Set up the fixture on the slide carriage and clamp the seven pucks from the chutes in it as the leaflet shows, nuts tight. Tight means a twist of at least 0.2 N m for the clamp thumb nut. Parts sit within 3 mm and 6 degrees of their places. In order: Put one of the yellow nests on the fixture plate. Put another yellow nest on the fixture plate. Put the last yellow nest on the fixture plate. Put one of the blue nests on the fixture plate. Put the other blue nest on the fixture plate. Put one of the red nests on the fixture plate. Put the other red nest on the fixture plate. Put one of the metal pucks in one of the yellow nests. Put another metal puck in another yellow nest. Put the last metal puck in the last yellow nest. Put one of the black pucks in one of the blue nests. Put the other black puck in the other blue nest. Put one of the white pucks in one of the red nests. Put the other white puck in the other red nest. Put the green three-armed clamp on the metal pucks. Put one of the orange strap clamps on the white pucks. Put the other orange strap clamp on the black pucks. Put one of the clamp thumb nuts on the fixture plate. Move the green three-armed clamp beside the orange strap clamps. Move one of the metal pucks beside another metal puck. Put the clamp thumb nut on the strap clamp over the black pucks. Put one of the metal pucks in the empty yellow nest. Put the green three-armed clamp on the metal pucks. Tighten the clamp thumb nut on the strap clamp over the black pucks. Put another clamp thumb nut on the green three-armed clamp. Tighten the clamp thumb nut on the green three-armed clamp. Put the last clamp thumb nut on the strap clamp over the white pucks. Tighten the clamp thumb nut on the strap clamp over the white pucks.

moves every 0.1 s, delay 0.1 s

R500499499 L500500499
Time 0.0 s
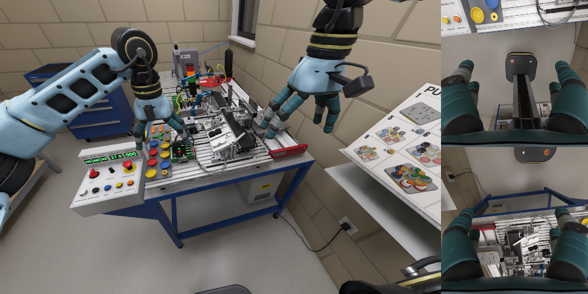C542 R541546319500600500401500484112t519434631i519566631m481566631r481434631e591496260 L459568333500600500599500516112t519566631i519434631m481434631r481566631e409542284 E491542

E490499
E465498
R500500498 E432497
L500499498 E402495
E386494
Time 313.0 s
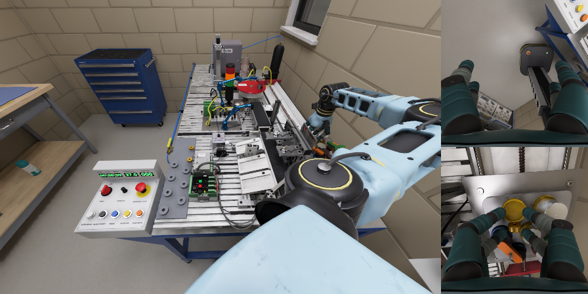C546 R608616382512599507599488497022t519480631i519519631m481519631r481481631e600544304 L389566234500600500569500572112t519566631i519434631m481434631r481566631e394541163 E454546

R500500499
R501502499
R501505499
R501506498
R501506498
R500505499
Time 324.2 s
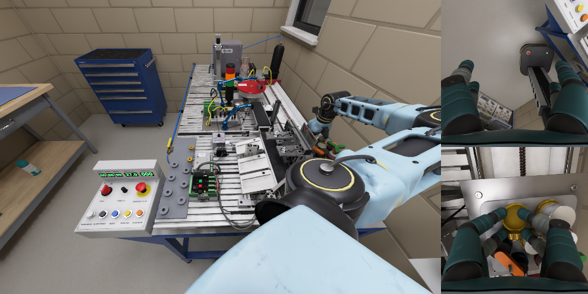C546 R609621382511598518599490497013t519482630i519512629m481518630r481481631e602545299 L389566234500600500570500572112t519566631i519434631m481434631r481566631e394541164 E454546

hold
hold
R500500497504499500500t500502499r500501500
R500499497508499500500
R500499497508499500500
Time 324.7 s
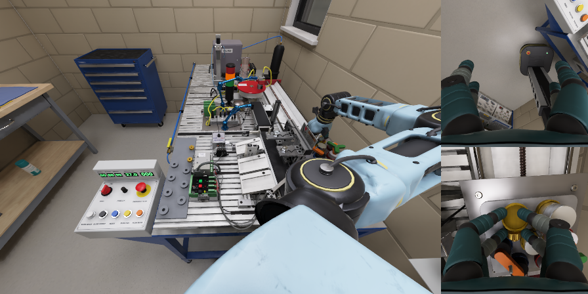C546 R609621382511597521599490497012t519483630i519512629m481518630r481481631e603545297 L389566234500600500570500572112t519566631i519434631m481434631r481566631e394541163 E454546

hold
Rm500499499
hold
hold
hold
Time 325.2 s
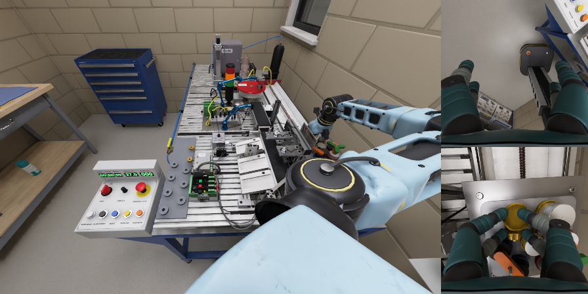C546 R609621382510596525599490498012t519484629i519512629m481518630r481481631e603544295 L389566234500600500570500572112t519566631i519434631m481434631r481566631e394541163 E454546

Rt500501501i500502502m500502501r500499500
Rm500503501
Rt500502501i500502502
Rt499500500i500499500m500497500r500504499
Rt500504498i500492497m500490497r500511497
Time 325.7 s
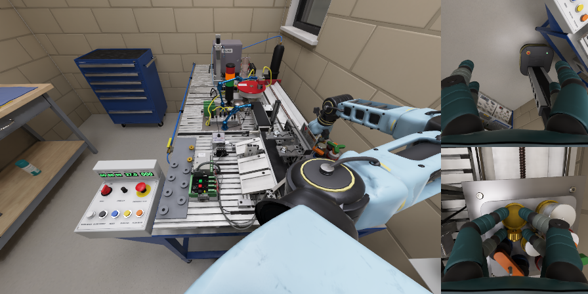C546 R609621382510596525599490498012t519485630i519514631m481519631r481481631e603544295 L389566234500600500570500572112t519566631i519434631m481434631r481566631e394541163 E454546

Rt500507497i500486495m500484495r500517495
Ri500488495r500515495
Ri500493497
Rt500501500i500498499m500487496r500513496
Rt500496502i500506503m500497499r500504499
hold
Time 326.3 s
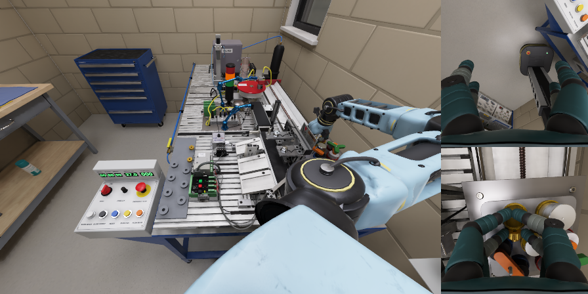C546 R609621382510596525599490497000t519490629i519505627m481518631r481483631e603544295 L389566234500600500570500572112t519566631i519434631m481434631r481566631e394541164 E454546

Ri500505502m500496499
Rt500502499i500497498m500489496r500510496
Rt500506498i500492496m500485495r500514495
hold
Rr500514495
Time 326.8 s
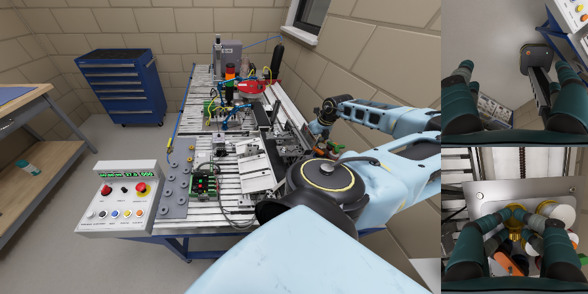C546 R609621382510596525599490497000t519491629i519504627m481517631r481484631e603544295 L389566234500600500570500572112t519566631i519434631m481434631r481566631e394541164 E454546

Rt500498501i500502501m500492498r500508498
Rt500495501i500506502m500497499r500503499
hold
R500499498t500499500i500501501m500493498r500507498
R501498498t500505498i500494497m500487495r500513495
R501497498t500506498i500492497m500485495r500514495
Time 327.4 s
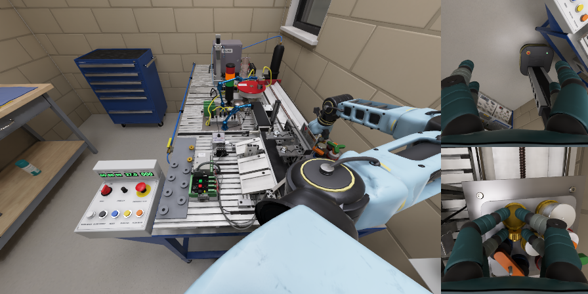C546 R609620382510596525599490498003t519488629i519507628m481518631r481484631e603544295 L389566234500600500570500572112t519566631i519434631m481434631r481566631e394541163 E454546

R501496498m500486495
R500494498
R500494498t500498501i500502501m500493498r500508498
R500493498t500495502i500506503m500497499r500503499
R499493499i500506502
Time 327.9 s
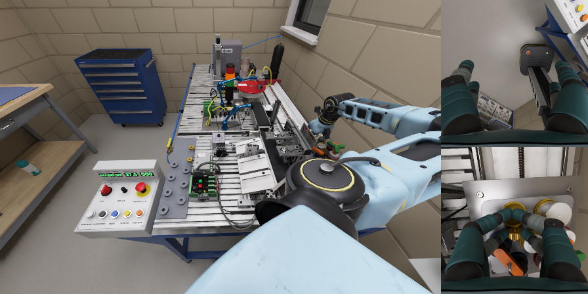C546 R609619381510596525599490497001t519489629i519505628m481517631r481483631e603544294 L389565234500600500570500572112t519566631i519434631m481434631r481566631e394541164 E454546

Rt500499500i500501500m500493497r500507497
Rt500505498i500494497m500488495r500513495
Rt500508497i500491496m500488496r500513495
Rt500497502i500507503m500505503r500496503
Rt500495503m500506504r500493504
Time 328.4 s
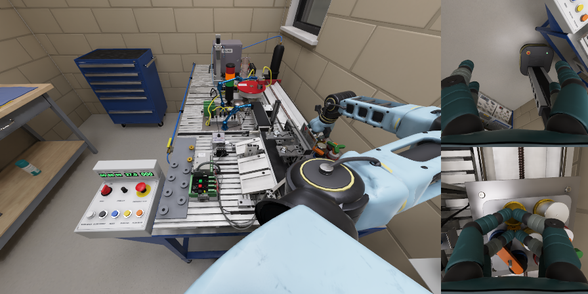C546 R609617381510596525599490497000t519490629i519505628m481508628r481493628e603543294 L389566234500600500570500572112t519566631i519434631m481434631r481566631e394541164 E454546

Rt500496502
Rr500496501
R500498499t500492500i500510500m500508500r500491500
R500497499m500508500
R500496498i500507500r500493500
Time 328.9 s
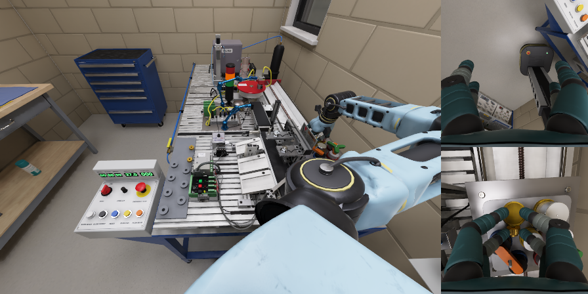C546 R609617381510596525599490498022t519481631i519519631m481518631r481482631e603543294 L389565234500600500569500572112t519566631i519434631m481434631r481566631e394541163 E454546

hold
hold
hold
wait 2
R501500500498500501500t500501500i500498500m500498500r500501500
R501501501493499505500t500505499i500492498m500493498r500507498
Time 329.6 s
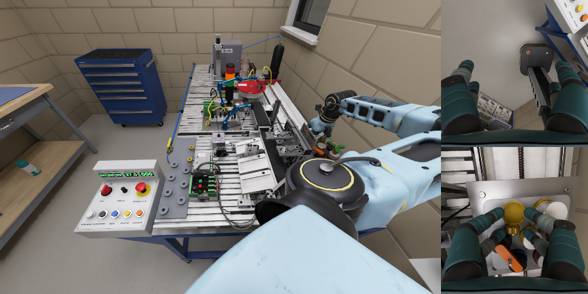C546 R609617381510596525599490498027t519478631i519521631m481521631r481478631e603543294 L389566234500600500570500572112t519566631i519434631m481434631r481566631e394541164 E454546

R501503502490498509500t500501500i500498500m500498500r500502500
R500504502492499508500t500501500i500501500
R500505502i500503501m500502501
R499505500
R500504499
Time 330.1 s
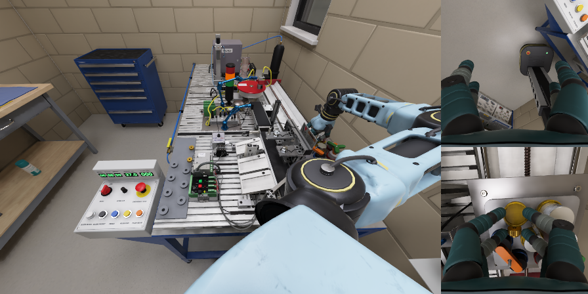C546 R609619382502599516600498499023t519481631i519520631m481519631r481481631e602546299 L389565233500600500569500572112t519566631i519434631m481434631r481566631e394541163 E454546

R500504499
R500504500
R500504500
R500503500e500504501
Re500503500
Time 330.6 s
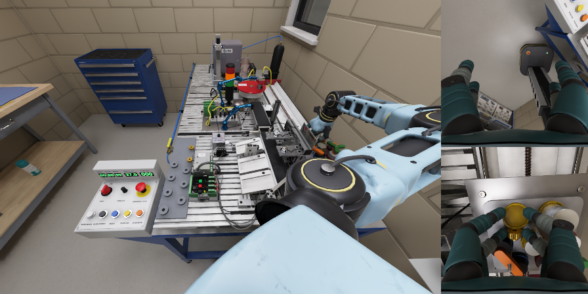C546 R609621383502599516600498499023t519481631i519520631m481519631r481481631e602546300 L389565234500600500570500572112t519566631i519434631m481434631r481566631e394541164 E454546

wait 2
R500500499m500501500
hold
Rt500502500i500498500m500498500r500502500
Rt500504500i500495500m500495500r500504500
Rt500504500i500495500
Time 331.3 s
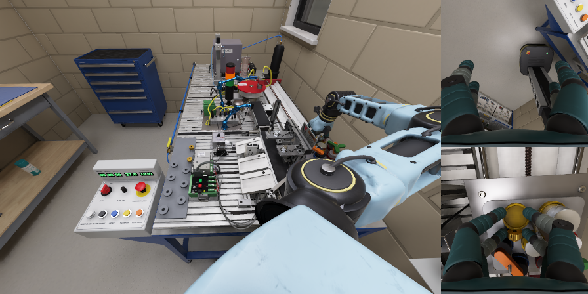C546 R609620383502599516600498499020t519482631i519518631m481519631r481481631e602546300 L389565234500600500570500572112t519566631i519434631m481434631r481566631e394540164 E454546

Rt500504500i500495500m500501500r500499500
Rt500504500i500495500
Rt500504500i500495500
Rt500504500i500495500
Rt500504500i500495500
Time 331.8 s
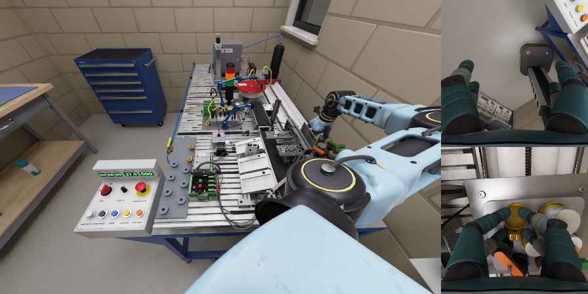C546 R608620383502599516600498499006t519489631i519511631m481520631r481480631e602546300 L389565234500600500570500572112t519566631i519434631m481434631r481566631e394540164 E454546

Rt500504500i500495500
Rt500504500i500495500
Rt500504500i500496500
Rt500501499i500497498m500496499r500504499
Rt500504498i500493496m500491498r500508498
Rt500502499i500496498m500495499r500505499
Ri500496498m500495499r500505499
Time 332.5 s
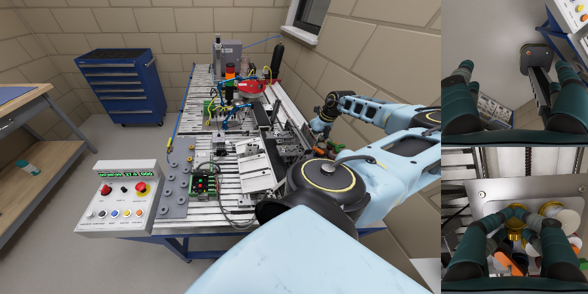C546 R608620383502599516600498499000t519492631i519506630m481518631r481482631e602546300 L389565234500600500570500572112t519566631i519434631m481434631r481566631e394540164 E454546

hold
hold
hold
hold
hold
hold
hold
hold
hold
hold
hold
hold
hold
hold
hold
hold
hold
Rt500502499
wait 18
Rt500501499
hold
Ri500497498
hold
hold
Ri500497499
hold
R501498499
R501497499
R501495499
R500493499
R500492499t500502499
R500491499
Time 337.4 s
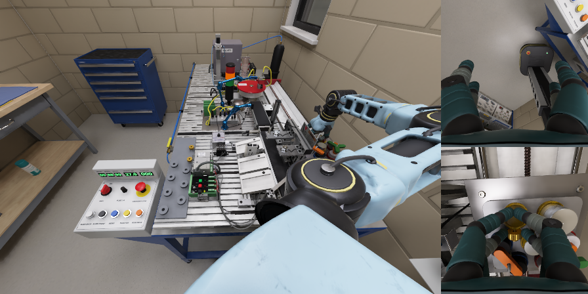C546 R609619382502599516600498499000t519492630i519506630m481518631r481482631e602546300 L389565234500600500570500572112t519566631i519434631m481434631r481566631e394540164 E454546

hold
hold
hold
Ri500496499
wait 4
R500493498e500494500 Le500496498
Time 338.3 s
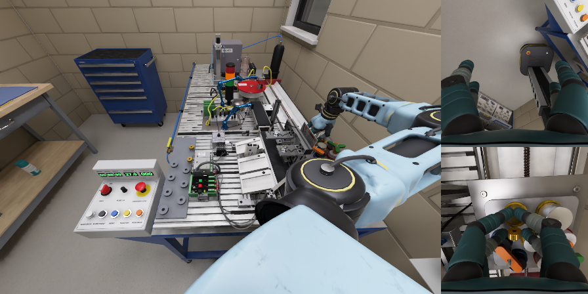C546 R609617382502599516600498499000t519492630i519505631m481518631r481482631e602545300 L389565234500600500570500572112t519566631i519434631m481434631r481566631e394540164 E454546

R499487499
R498482499500499500500
R497483500500498500500
R498487501500493500500
R498492502500488500500
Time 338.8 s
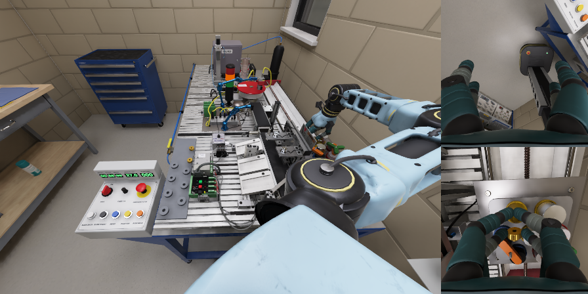C546 R608613383501599516600498502000t519492630i519505631m481518631r481482631e602545299 L389567234500600500569500572112t519566631i519434631m481434631r481566631e394541163 E454546

R498496503500483500500
R497498504500481501500
R497499504500480501500i500497498
R496499504500480501500
R497499504500480500500
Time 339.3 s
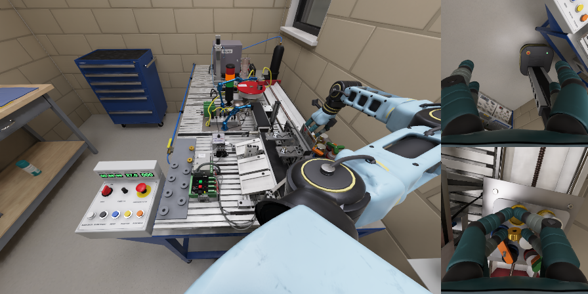C546 R607613385496599515596499528000t519492630i519505630m481518631r481482631e601546301 L389567234500600500570500572112t519566631i519434631m481434631r481566631e394541163 E454546

R496499504500480500500
R497499505500479500500
R496499505500479500500
R497499505500480501500
R496500504500480501500e497509509
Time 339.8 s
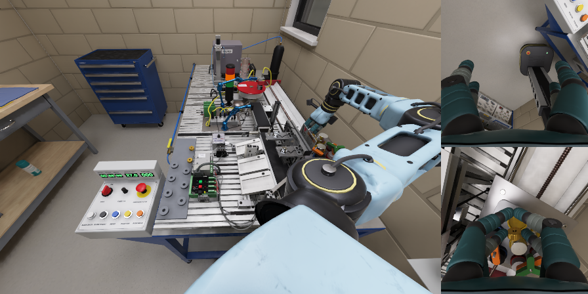C546 R605613387492599513583500556000t519492630i519505630m481518631r481482631e600547305 L389567234500600500570500572112t519566631i519434631m481434631r481566631e394541163 E454546

R497500503500481500500e497509509
R498502503500482500500
R498506502500487500500
R498510502500492500500
R499513500
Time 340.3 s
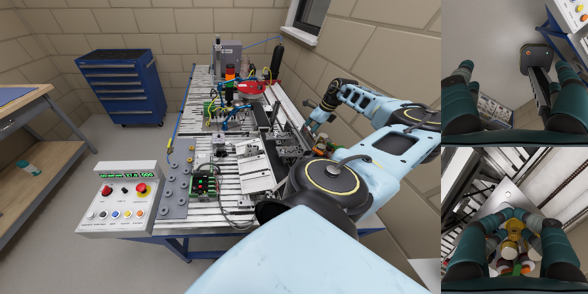C546 R604615389488599510568500573000t519492630i519505630m481518631r481482631e598550308 L389567234500600500569500572112t519566631i519434631m481434631r481566631e394541163 E454546

R500514499
R500509498
hold
hold
hold
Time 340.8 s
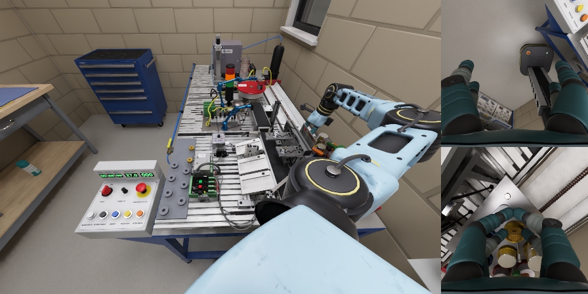C546 R604619389488599510567500574000t519492630i519505630m481518631r481482631e598551309 L389567234500600500569500572112t519566631i519434631m481434631r481566631e394541163 E454546

hold
R500500499
R500501499
R499503498
R499503498
R499503498
R500502499
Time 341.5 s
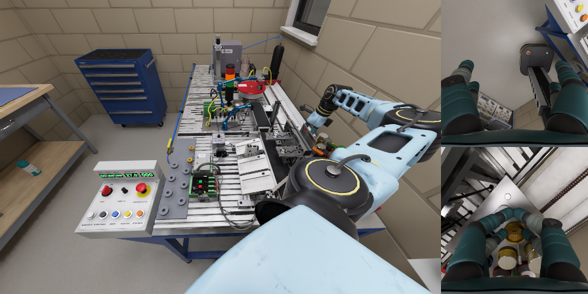C546 R604620389488599510567500574000t519492630i519505630m481518631r481482631e598551309 L389567234500600500570500572112t519566631i519434631m481434631r481566631e394541163 E454546

R500502499
hold
R500501498
hold
hold
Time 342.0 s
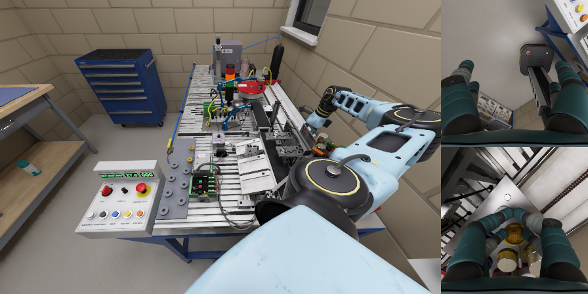C546 R604621389488599510567500574000t519492630i519505630m481518631r481482631e598551309 L389567234500600500570500572112t519566631i519434631m481434631r481566631e394541163 E454546

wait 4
Rt500499500i500501500m500497499r500503499
Rt500491501i500510501m500501500r500499500
Rt500487501i500515501m500503500r500497500
Rt500488501i500514501m500504500r500497500
Rr500497500
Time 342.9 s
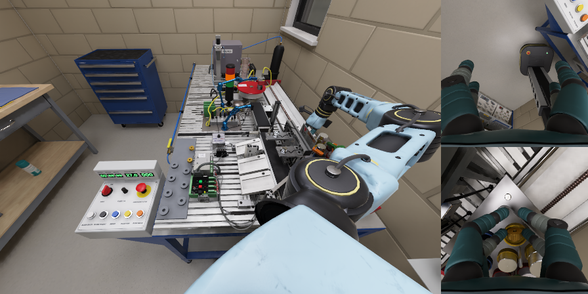C546 R604621389489599510567500574021t519481631i519517631m481521631r481479631e598551309 L389567234500600500570500572112t519566631i519434631m481434631r481566631e394541163 E454546

R500499499
Rr500499500
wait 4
R500499499497500497500
R500500499494500493500m500499500
R500501499490500489500
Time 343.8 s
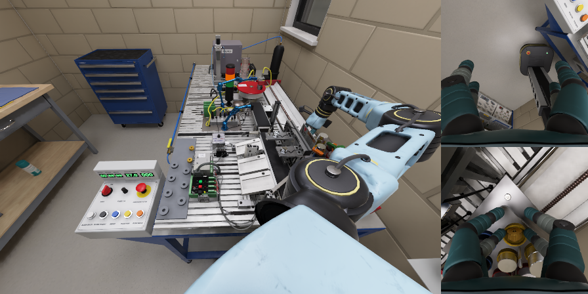C546 R603621389490599508567500574027t519478631i519522632m481523631r481478631e597551311 L389566234500600500570500572112t519566631i519434631m481434631r481566631e394541163 E454546

R499501500489500487500
R499502500489500487500
R499503500490500489500
R500502499493500492500
hold
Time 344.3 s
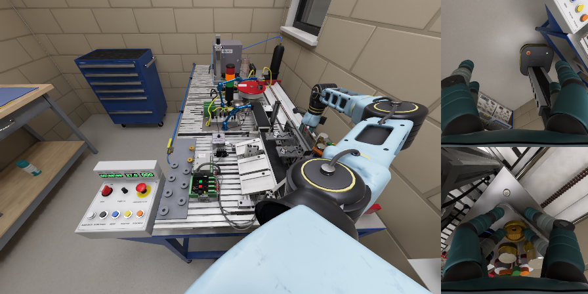C546 R604622389507600493567500574027t519478631i519522632m481522631r481478631e592551319 L389567233500600500570500572112t519566631i519434631m481434631r481566631e394541163 E454546

R500499498
hold
hold
hold
Rt500506500i500494500m500495500r500505500
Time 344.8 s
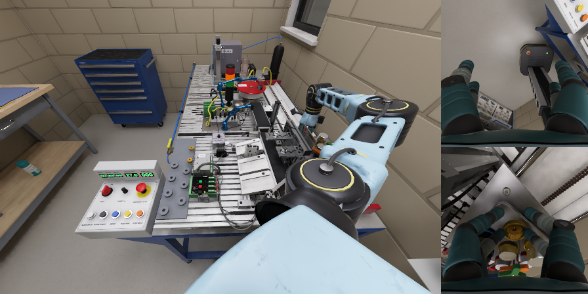C546 R604622389509599491567500574027t519478631i519522632m481522631r481478631e591551319 L389566233500600500569500572112t519566631i519434631m481434631r481566631e394541163 E454546

hold
Rt500506500i500494500m500495500r500505500
Rt500506500i500494500m500499500r500501500
Rt500506500i500494500
Rt500506500i500494500
